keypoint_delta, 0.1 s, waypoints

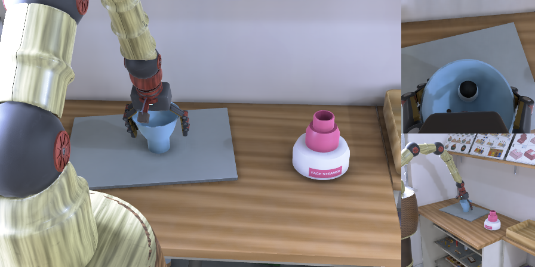R -152 968 1383, 5 95 32, 99 0 -15, 123. Base. Camera 1013, -3 58 82, 100 5 0

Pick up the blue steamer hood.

R501500500514499499484500502 B499500500
